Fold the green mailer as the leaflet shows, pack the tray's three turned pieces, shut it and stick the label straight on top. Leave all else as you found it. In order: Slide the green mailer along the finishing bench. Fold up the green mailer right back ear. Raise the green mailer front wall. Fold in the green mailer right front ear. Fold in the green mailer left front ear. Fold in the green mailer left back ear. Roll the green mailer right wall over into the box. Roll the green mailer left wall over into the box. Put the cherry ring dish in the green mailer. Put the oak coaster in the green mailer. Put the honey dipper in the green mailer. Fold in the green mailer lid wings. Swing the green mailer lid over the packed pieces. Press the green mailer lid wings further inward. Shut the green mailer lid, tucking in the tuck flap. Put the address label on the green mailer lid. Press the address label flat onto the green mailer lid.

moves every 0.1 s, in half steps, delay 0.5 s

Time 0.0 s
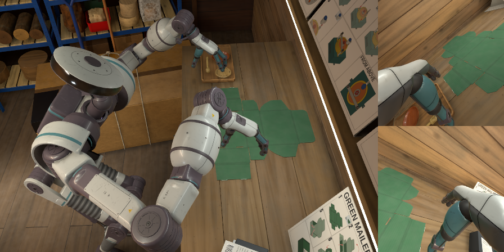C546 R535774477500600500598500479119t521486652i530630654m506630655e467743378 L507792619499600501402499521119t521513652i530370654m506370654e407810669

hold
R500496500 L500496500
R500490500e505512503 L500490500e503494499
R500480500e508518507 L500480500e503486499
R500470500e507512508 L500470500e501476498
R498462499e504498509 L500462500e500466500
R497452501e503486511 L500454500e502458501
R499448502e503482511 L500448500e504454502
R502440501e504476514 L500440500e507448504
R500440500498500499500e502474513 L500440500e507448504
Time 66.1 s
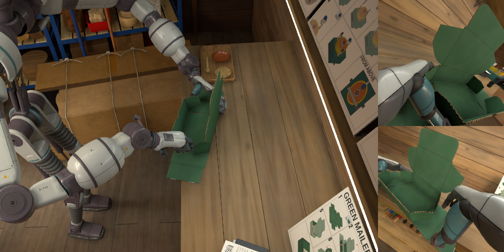C546 R472804497513596525599487499059t521504653i521611655m509555593e350757409 L498816569479550416403500524119t522531642i530352642m506352643e411729681

R526502574 Li500503501
R522504579 Lt501500500i500499499
R522502575 Lt500499500i501499499
R519502571e542524553 Li501499499
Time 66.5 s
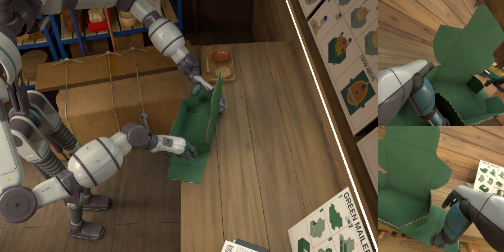C546 R478807498519595525596487477059t521504653i521611655m509555593e351768419 L498816569479550416403500525119t521533641i530353643m506352643e411729681

R519502565t503500501i500502500e537518545
R516504557t503500501 Li502501501
R514504551t503500500 Lt502500500
R512500547i501502500 Lt503500500
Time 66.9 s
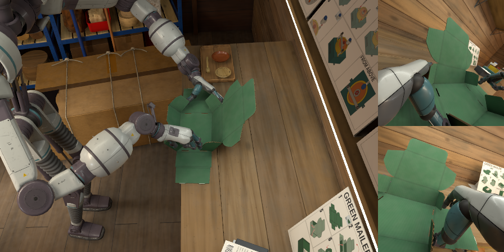C546 R482807512519595524596486476058t519504653i521610655m509555593e360775430 L498816570479550416403499524119t521532641i529353642m506352643e411729681

R506502532t502499500
R501502510 Li501500500
R495502484
R489502467t500499500i500499500
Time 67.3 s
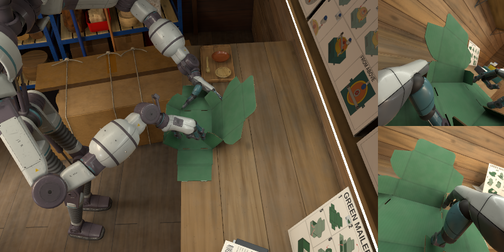C546 R486807524519595524596486476057t521505654i521611655m509555593e366778438 L498817569479549416403499524119t520531641i530353642m506352643e411729680

R489502457 Lt501501500
R489502457t499499500e479484463 Li500499500
R491502465
R494502476t499499499
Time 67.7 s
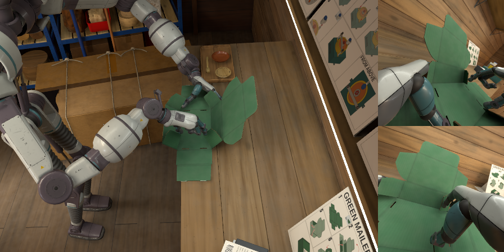C546 R486807527519595523596486476058t523505654i522613655m509555593e368779441 L498817569478549416403499524119t521531641i531353642m506352643e411729680

R495502484t499499499
R497500486t499499499 Li499500500
R497500484t499499500
R497502486 Li500501500
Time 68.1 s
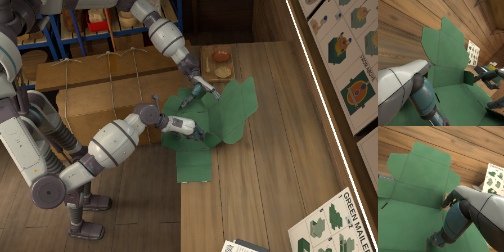C546 R484807518519595523596486476059t523504654i522612655m509555593e363776434 L498816569478550416403499524119t522532641i531352642m506352643e411729680

R495502486 Li500501500
R495502488t500501500
R497500486
R497502486
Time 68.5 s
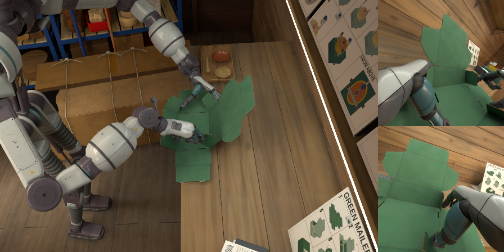C546 R484807515519595524596486476059t522504653i522612655m509555593e362776432 L498817569478549416403499524119t522532641i530352642m506352643e411729680

hold
hold
Li501499500
hold
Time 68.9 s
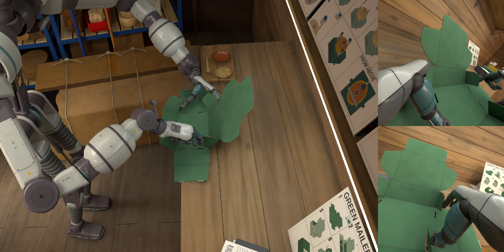C546 R483807512519595524596487476058t521504653i522612655m509555593e360775430 L498817569478549416403499524119t522532641i529353642m506352643e411729680

R500500500
R499494486t501505500i500496500
R499484462t501508500i500493500
R500476448500496500500t500511500i500490500
R505474454498486500500t500511500i500490500 Li500501500
R510474469492470501500t500511500i500489500e510444451
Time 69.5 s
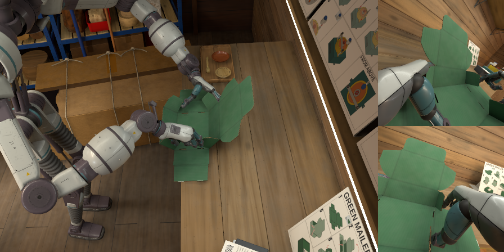C546 R483807512519595524596487476058t521504653i522612655m509555593e359774429 L498817569478549416403499524119t522532641i530352642m506352643e411729680

R513478485488456501500t500510500i500489500e524432452
R516478493486446501500t500509500i501489500e533430457
R516478499488442503500t500508500i500495500e538434467
R518478501488442501500t500501500i501495500e542438477 Li500499499
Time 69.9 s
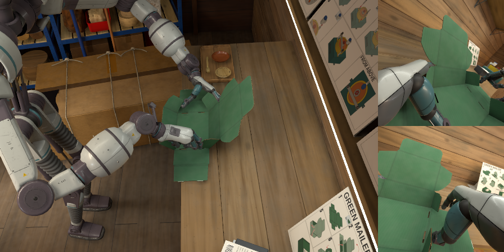C546 R483803504518595524597486480042t522516653i522601655m509555593e358769423 L498816569478550416403499524119t522532641i530353642m506352643e411729680

R518478503488442501500t500502500i500497500
R518478505488442501500t500498500i500499500
R519480507488442501500t501512498i502488498m500500498
R521484510488442501500t500500501i500499500m500499500
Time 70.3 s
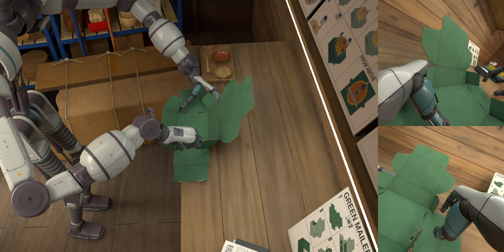C546 R485799502510598519598487515024t521527653i522589655m509555593e364756415 L498817569478550416403499525119t522532641i530353642m506352643e411729680

R521486512488442499500t500500501i500499500
R519488517490442497500t499497501i499505501m500500501 Li500500501
R520490521489442493500
R522494524491442491500
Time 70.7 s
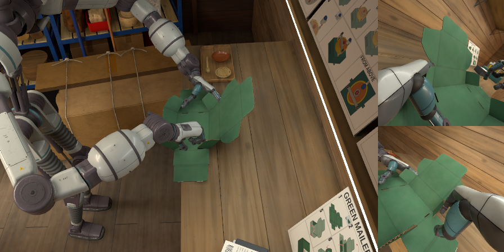C546 R488796502505599514587489549022t521528653i523587655m509555593e373746413 L498817569478550416403499525119t522532641i530353641m506352643e411729680

R522498526491444491500
R522498526491444493500
R522498528489442493500
R522498526489446493500
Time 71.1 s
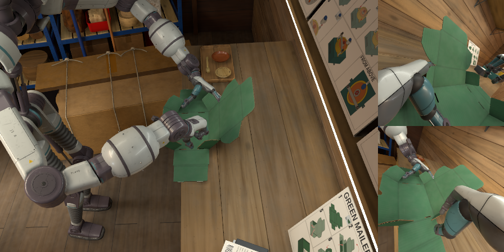C546 R493793505504600506556493582019t521530653i523585655m509554593e383743419 L498817569478550416403499525119t522532641i530352642m506352643e411729680

R518500523491456493500
R511500515494470494500
hold
R500498500498496500500
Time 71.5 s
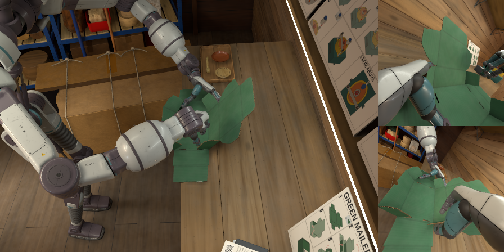C546 R497792510509600502519496598019t521530653i523585655m509554593e394743428 L498817569478550416403499524119t522532641i530352642m506352643e411729680

hold
Li500500499
hold
R500504500
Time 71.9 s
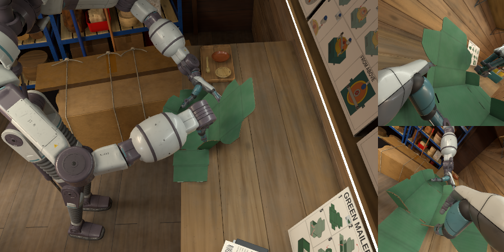C546 R500792513513599501497500600019t521530653i523585655m509554593e400742435 L498817569478550416403499524119t522532641i530353642m506352643e411729680

R500522498500498500500 Li501500500
R502542494500496500500e498508506
R501554492500496500500
R503552492500496500500t500503500i500498500
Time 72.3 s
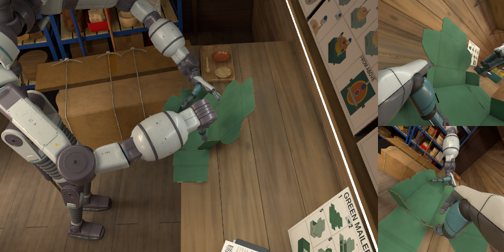C546 R500792513512599500496500600019t521530653i523585655m509554593e400741435 L498817569478550416403499524119t522532641i530353642m506352643e411729680

R500554494500494500500t500502500
R500550496t501510498i501492498m500500498
R500530498500498500500t502520495i503481495m500499496
Rt500501500i500499500m500500501
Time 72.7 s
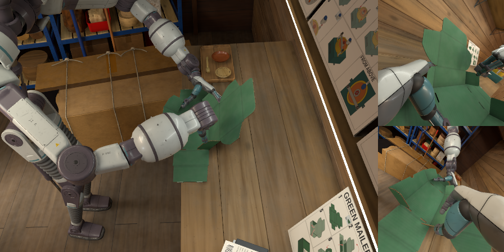C546 R500798512512599501495500600019t521530653i523585655m509554593e400743436 L498817569478550416403499524119t522532641i530353642m506352643e411729680

Rt500503500i500497500m499500500 Li500500501
Rt499491503i498509503m500501502
Rt499495501m500500501
hold
